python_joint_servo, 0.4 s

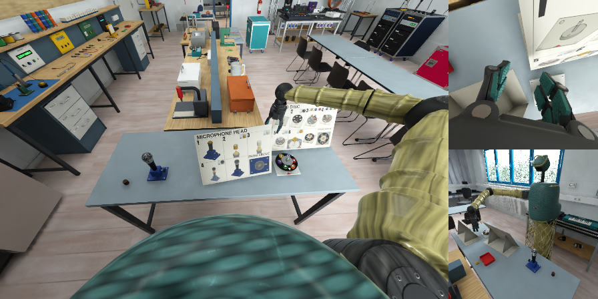R joints 100 60 67 96 94 75 70, 759 -429 1039, 0 0 -100, -59 -80 0, 60. Torso joints 812. Base. Head -10 50. Camera 126 -15 1656, 63 -11 -77, -17 -98 0
arm.servo_j([1.738, 1.055, 1.168, 1.670, 1.635, 1.309, 1.225])
arm.gripper.move(0.060)
torso.move(0.812)
base.move(0.000, 0.000, 0.000)
head.move(-0.176, 0.873)

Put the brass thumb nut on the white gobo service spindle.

arm.servo_j([1.678, 0.886, 1.203, 1.588, 1.635, 1.281, 1.272])
torso.move(0.817)
